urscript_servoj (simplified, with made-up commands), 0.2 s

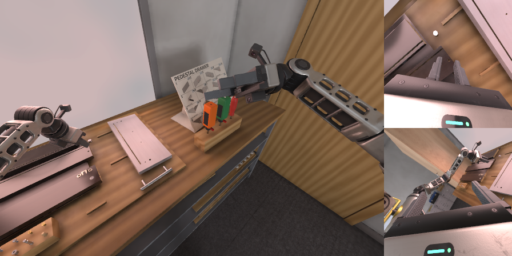R joints 55 49 -44 97 145 -67 -27, 429 -93 380, -15 98 -8, 77 7 -64, 110. L joints 42 44 -30 71 49 -76 -10, 577 401 94, 37 1 -93, -28 -95 -12, 29. Torso joints 479. Base. Camera 124 -8 540, 75 -8 -66, -10 -99 0
right: servoj([0.9599, 0.8612, -0.7630, 1.6912, 2.5361, -1.1766, -0.4715])
right: rq_move(1)
left: servoj([0.7402, 0.7619, -0.5292, 1.2470, 0.8512, -1.3300, -0.1732])
left: rq_move(187)
set_torso([0.479])
set_base([0.000, 0.000, 0.0000])

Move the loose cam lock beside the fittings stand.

right: rq_move(0)
left: servoj([0.7447, 0.7247, -0.5063, 1.1885, 0.7829, -1.2363, -0.0678])
set_base([0.000, 0.000, 0.0001])
